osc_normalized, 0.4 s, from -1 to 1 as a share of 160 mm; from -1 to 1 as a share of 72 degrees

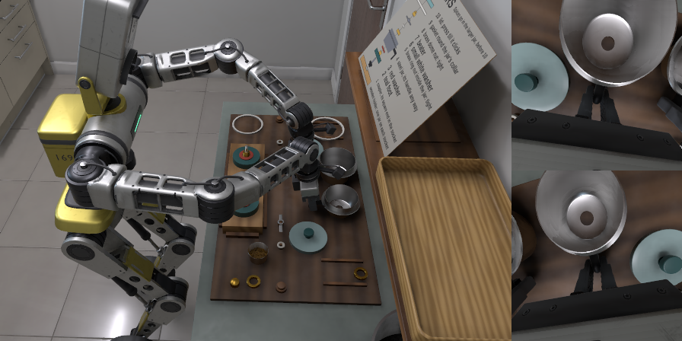R 594 -66 881, 20 0 -98, 1 -100 0, 14. L 586 72 885, 20 0 -98, 1 -100 0, 14. Base. Camera 453 -953 1880, -2 71 -70, 100 3 1

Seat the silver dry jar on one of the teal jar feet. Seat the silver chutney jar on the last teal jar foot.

[-0.269, -0.003, 0.340, 0.001, -0.004, -0.032, 1.00, -0.267, 0.000, 0.344, 0.002, -0.002, 0.040, 1.00, 0.000, 0.000, 0.000]
